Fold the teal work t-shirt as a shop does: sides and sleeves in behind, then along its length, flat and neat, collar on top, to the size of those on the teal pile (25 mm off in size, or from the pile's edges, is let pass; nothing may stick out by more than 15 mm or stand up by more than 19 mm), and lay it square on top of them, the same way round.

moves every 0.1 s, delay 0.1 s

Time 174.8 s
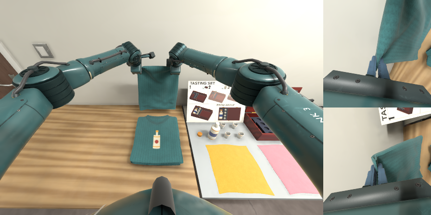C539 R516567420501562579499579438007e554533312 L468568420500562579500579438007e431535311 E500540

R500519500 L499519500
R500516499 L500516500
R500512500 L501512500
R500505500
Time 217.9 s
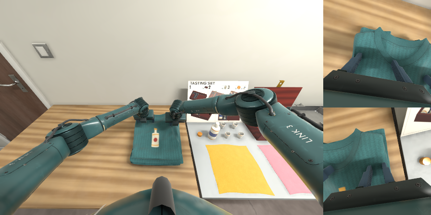C539 R518638377500593536600500500029e563550311 L474640381501592539600500499084e428574302 E500540

R501484500502500500500 L500484500
R500485500502500500500 L500485500501500500500e493492503
R500488501502500500500 L500488500
R500492500502501500500 L499492500501500500500
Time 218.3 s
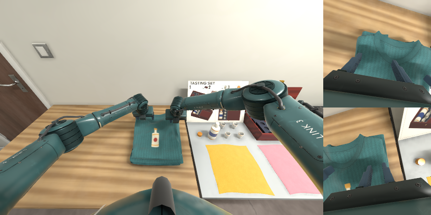C539 R518632377500592540600500500029e566544311 L474633381500592540600500499084e425572303 E500540

hold
L500499500
hold
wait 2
R499500503 L500501502500500500494
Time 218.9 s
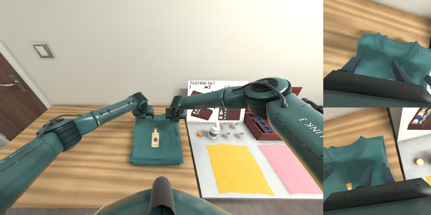C539 R518630377500591541600500499029e567542311 L474632381501591541600500499084e424571303 E500540

R499500507 L501501505501500500480
R499500511501500500500 L501500508
R498500514502500500500 L502499510502500500477
R497500516502500500500 L502500511
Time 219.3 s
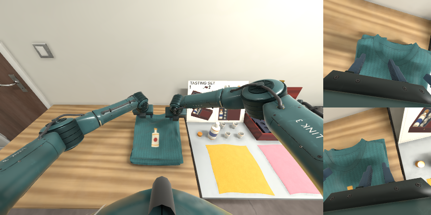C539 R517630380500591542600500499029e565543312 L474632384501591542600500499060e426570304 E500540

R497500516502499500500 L501500511502500500481
R498500516502500500500 L501500512502500500500
R498500515502500500500 L501500511502500500489
R498501512 L502500509
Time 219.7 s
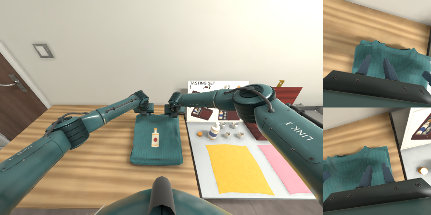C539 R516630388500590544600500499029e560548312 L475632389501590544600500499030e431570305 E500540

R498500508501500500500 L501500506501500500500
R499499504501500500500 L501500503
L500500501
hold
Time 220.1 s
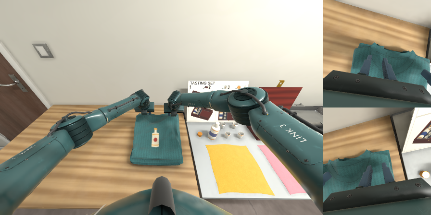C539 R516630390500589545600500499029e558549312 L475632391501589545600500499030e433569305 E500540

hold
R501500495 L498500494
R501500489499500500500 L496500486498500500500
R501500482497500500500 L493501477497500500500
R501501477496500500500 L492501473496500500500
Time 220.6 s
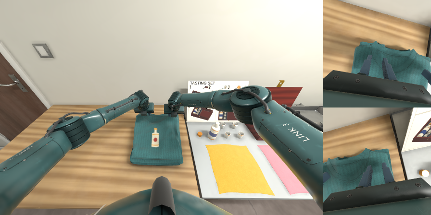C539 R516630387500589545600500499029e560548312 L474632388500590544600500499030e429570305 E500540

R502502476495500500500 L491502471495500500500
R502501478495500500500 L493502473495500500500e479500493
R501501480496500500500 L493502476495500500500
R501502481496500500500 L493502478495500500500
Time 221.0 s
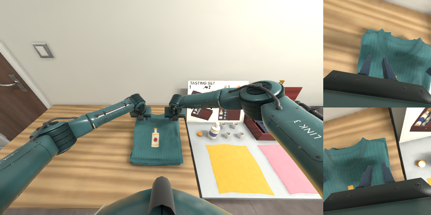C539 R517631378500592539600500500029e565544312 L471632377501592539600500499030e419572301 E500540

R501502483495500500500 L495503480495500500500
R501502486495500500500 L495503483495500500500
R500503488496500500500 L496503487495500500500
R501503491496500500500 L497503489496500500500
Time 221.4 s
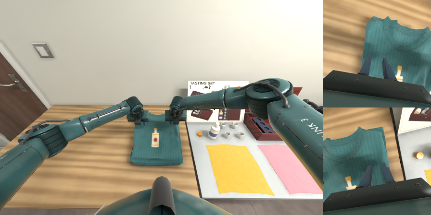C539 R517632370500595533600500500029e568543311 L468633367501595532600500499030e413572299 E500540

R500503493495500500500 L499503492496500500500
R500505495496500500500 L499504495496500500500
R500510497497500500500 L500510497497500500500
R501515499 L500516499
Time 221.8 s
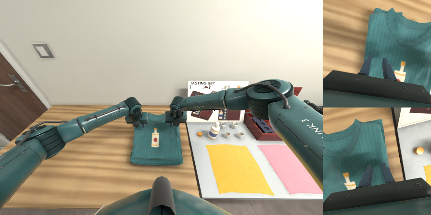C539 R517633368500596528600500500029e568543311 L467635365501596527600500499030e413573298 E500540

R500518500 L500519500
R500519500 L500518501
R500515500 L500515500
R500510500 L500511500
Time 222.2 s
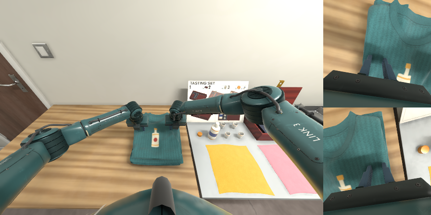C539 R517641367500597526600500500029e566549311 L468643364501597525600500499030e416576297 E500540

R500506500
hold
hold
hold
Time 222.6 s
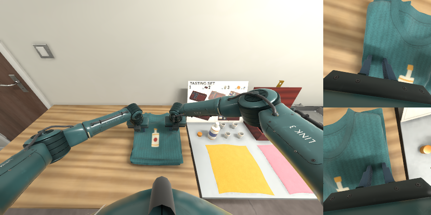C539 R517642368500596527600500500029e565550311 L468644365501597526600500499030e416577298 E500540

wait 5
R500501500 L499500500
R500495500 L499494500
R501489500 L500488500
R501483500e503484501 L500482500
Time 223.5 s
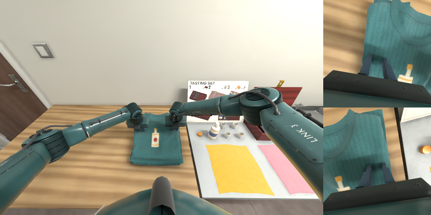C539 R517639367500597526600500500029e567548311 L468641364501597526600500499030e415576297 E500540

R500484499e502485501 L500484499
R499490498e503493500 L500491497499500500500
R500496494e504496500 L500496490498500500500
R500498489499500500500 L501497483498500500500e491498497
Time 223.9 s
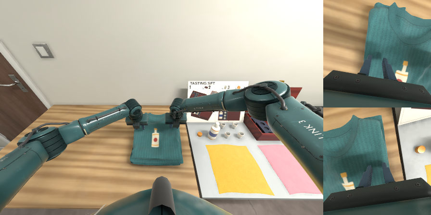C539 R517635366500597526600500500029e568544311 L468636362501597525600500499030e413574297 E500540

R500498485 L501499477498500500500e489499495
R500498485499500500500 L501499475498500500500
R500500486498500500500 L501500477498500500500
R500501489 L500501483498500500500
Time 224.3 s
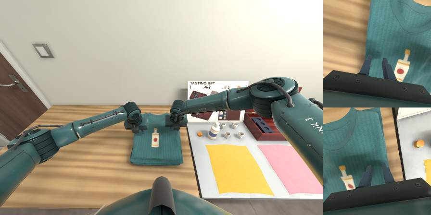C539 R517634361500597525600500500029e570542311 L468636353501597522600500499030e409574296 E500540

R500506494 L500506491
R500511498 L500512497
R500516500 L500516500
R500518500 L501518500
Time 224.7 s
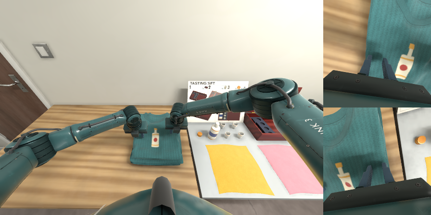C539 R517638358500597524600500500029e570544311 L468640350501598521600499499030e408576294 E500540

R500515500 L500515500
R500510499 L500510500
R500505500
R500505500
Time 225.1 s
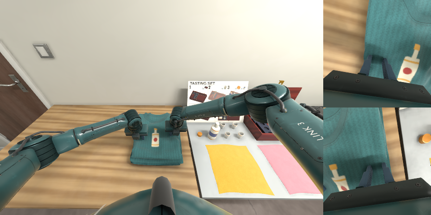C539 R517642359500597524600500500029e569546311 L468644351501598521600499499030e409578294 E500540

hold
R500505499499500500500
hold
hold
hold
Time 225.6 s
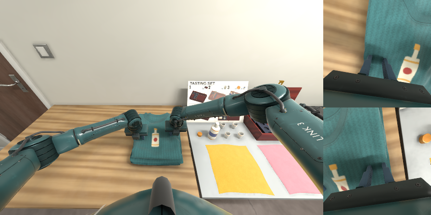C539 R517642359500597524600500500028e569546311 L468644350501598521600499499030e409578294 E500540

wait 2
R500502500 L500502500
R500499500500500500500 L500498499500500501500
R500494500501500500500 L500493499501500501500
R500489500 L500489500502500500500
R500485500501500500500 L500486500503500500500
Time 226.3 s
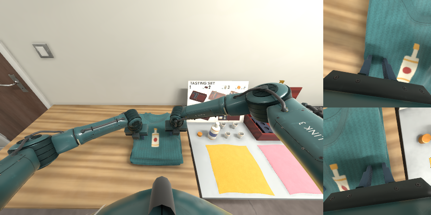C539 R517640358500597525600500500029e570544311 L468642350500598522600500499030e408577293 E500540

R500485500502500500500 L499485500503500500500
R500485500 L500485500
R501486500 L500486501502500500500e496492502
R500489501501500500500 L500489501502500500500
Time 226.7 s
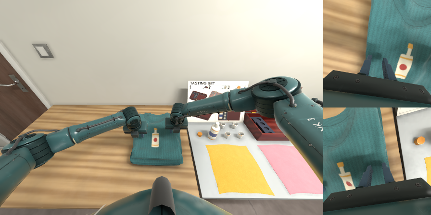C539 R517635358500596526600500500029e571541311 L468636350500597525600500499030e406576293 E500540

R500493500 L500492500
R500497500
R500498500 L500499500
hold
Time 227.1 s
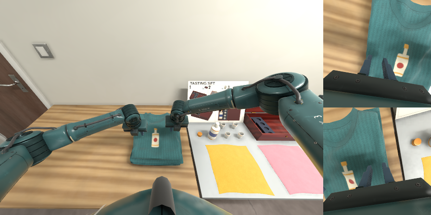C539 R517631358500596527600500500029e572538311 L468633350500596527600500499030e406574294 E500540

hold
R500500498 L500500498
R500501495 L500500495
R499501491 L500500492
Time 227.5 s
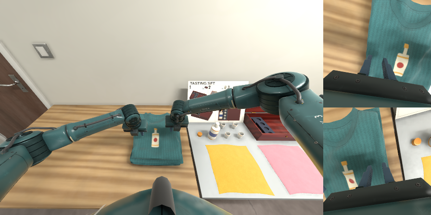C539 R517631358500596527600500500029e572538310 L468633349500596527600500499030e405574294 E500540

R499500488 L501501491501500500500
R499499487 L501501490
R499500487 L501500489
R499501487 L500500489
